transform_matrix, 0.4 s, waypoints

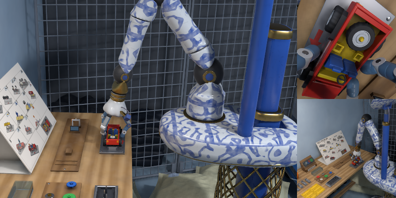R 421 -22 46, 18 -2 -98, 98 7 18, 51, tips 0 -49 146, 16 21 141, -16 21 141. Base. Camera 317 1403 765, -3 -93 -37, -100 1 5
matrix: -0.065 0.982 0.180 0.421 0.997 0.069 -0.016 -0.022 -0.028 0.179 -0.984 0.046; gripper: 0.051; thumb: 0.000 -0.049 0.146; index: 0.016 0.021 0.141; middle: -0.016 0.021 0.141
base: 0.000 0.000 0.000

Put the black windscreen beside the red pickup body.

matrix: -0.074 0.955 0.287 0.422 0.997 0.072 0.019 -0.023 -0.002 0.288 -0.958 0.056; gripper: 0.087; thumb: 0.000 -0.053 0.147; index: 0.043 0.025 0.147; middle: -0.043 0.025 0.146
